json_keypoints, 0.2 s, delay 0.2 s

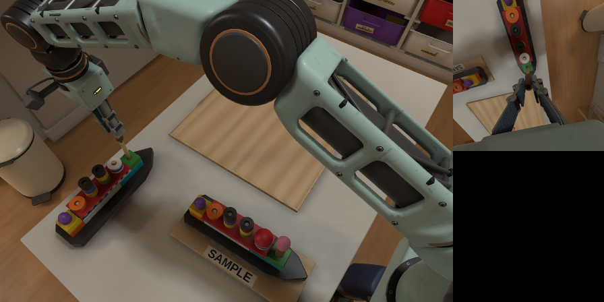R 696 42 206, 0 -10 -99, 100 5 0, 17. Base. Camera 218 230 767, 35 -42 -83, -79 -61 -2
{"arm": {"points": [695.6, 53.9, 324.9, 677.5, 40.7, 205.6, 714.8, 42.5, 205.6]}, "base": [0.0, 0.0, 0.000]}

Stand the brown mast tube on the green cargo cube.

{"arm": {"points": [696.4, 55.8, 310.5, 682.6, 41.9, 191.3, 709.9, 43.3, 191.2]}}
